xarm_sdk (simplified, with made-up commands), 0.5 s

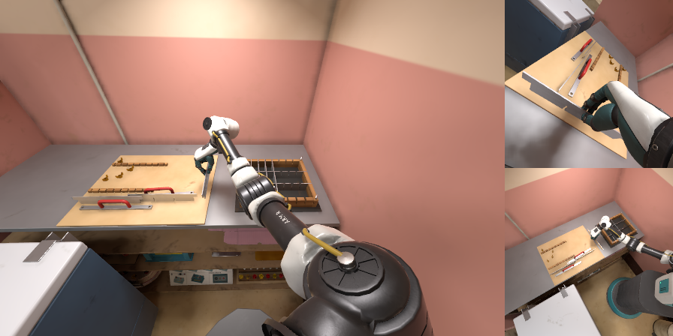R 623 -359 114, 0 0 -100, 66 75 0, 0, tips 15 38 124, 24 52 126, 6 53 126, -10 42 58, -22 41 53. Base. Head -45 38. Camera 68 -66 630, 53 -56 -64, -71 -70 2
arm.set_servo_cartesian([623.2, -359.0, 113.8, 180.0, 0.0, 138.8])
arm.set_gripper_position(0)
arm.move_thumb(14.9, 38.3, 124.4)
arm.move_index(23.8, 52.5, 125.9)
arm.move_middle(6.4, 52.7, 125.8)
arm.move_ring(-9.7, 41.8, 57.7)
arm.move_little(-21.5, 40.7, 52.5)
base.move(0.0, 0.0, 0.0)
head.move(-45.5, 38.1)

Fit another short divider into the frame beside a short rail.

arm.set_servo_cartesian([623.1, -358.3, 144.1, 179.9, -0.2, 138.8])
arm.move_thumb(15.9, 45.7, 122.2)
arm.move_index(22.9, 48.6, 124.5)
arm.move_middle(6.1, 49.0, 124.1)
arm.move_ring(-9.8, 42.0, 57.3)
arm.move_little(-21.2, 40.8, 52.5)
base.move(0.1, -0.1, 0.0)
